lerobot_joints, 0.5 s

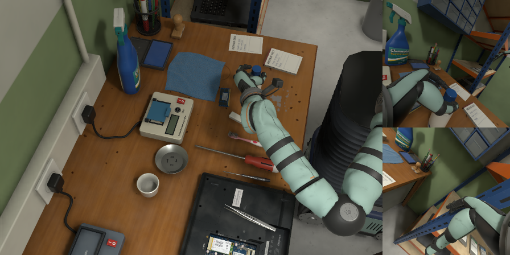R joints 105 114 -50 127 -111 92 -161, 487 -321 213, 0 0 -100, 100 0 0, 81, tips 13 -10 103, 18 89 104, 3 90 105. L joints 39 77 -10 121 134 -46 43, 501 152 110, -31 -86 -40, -94 34 0, 20, tips 13 -17 104, 13 -62 105, 5 -37 56. Torso joints 64. Camera 471 926 1003, 14 -52 -84, -97 -26 -1
{"right_j1.pos": 105.1, "right_j2.pos": 113.6, "right_j3.pos": -50.3, "right_j4.pos": 127.4, "right_j5.pos": -110.7, "right_j6.pos": 92.5, "right_j7.pos": -161.0, "right_grip.pos": 100, "right_thumb_x.pos": 12.6, "right_thumb_y.pos": -10.3, "right_thumb_z.pos": 103.3, "right_index_x.pos": 17.8, "right_index_y.pos": 89.0, "right_index_z.pos": 104.3, "right_middle_x.pos": 3.4, "right_middle_y.pos": 89.6, "right_middle_z.pos": 105.3, "left_j1.pos": 38.6, "left_j2.pos": 76.9, "left_j3.pos": -9.8, "left_j4.pos": 121.1, "left_j5.pos": 134.0, "left_j6.pos": -45.6, "left_j7.pos": 43.0, "left_grip.pos": 24, "left_thumb_x.pos": 12.8, "left_thumb_y.pos": -16.9, "left_thumb_z.pos": 104.1, "left_index_x.pos": 13.0, "left_index_y.pos": -61.6, "left_index_z.pos": 105.1, "left_middle_x.pos": 5.5, "left_middle_y.pos": -36.6, "left_middle_z.pos": 55.7, "t1.pos": 64.0}

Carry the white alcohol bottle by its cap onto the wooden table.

{"right_j1.pos": 105.1, "right_j2.pos": 113.7, "right_j3.pos": -50.3, "right_j4.pos": 127.5, "right_j5.pos": -110.7, "right_j6.pos": 92.5, "right_j7.pos": -161.0, "right_grip.pos": 100, "right_thumb_x.pos": 12.6, "right_thumb_y.pos": -10.3, "right_thumb_z.pos": 103.3, "right_index_x.pos": 17.8, "right_index_y.pos": 89.0, "right_index_z.pos": 104.3, "right_middle_x.pos": 3.4, "right_middle_y.pos": 89.6, "right_middle_z.pos": 105.3, "left_j1.pos": 37.2, "left_j2.pos": 79.1, "left_j3.pos": -2.1, "left_j4.pos": 113.4, "left_j5.pos": 146.2, "left_j6.pos": -56.3, "left_j7.pos": 40.1, "left_grip.pos": 40, "left_thumb_x.pos": 12.8, "left_thumb_y.pos": -8.9, "left_thumb_z.pos": 104.1, "left_index_x.pos": 13.0, "left_index_y.pos": -69.6, "left_index_z.pos": 105.1, "left_middle_x.pos": 5.5, "left_middle_y.pos": -37.0, "left_middle_z.pos": 62.0, "t1.pos": 64.1}
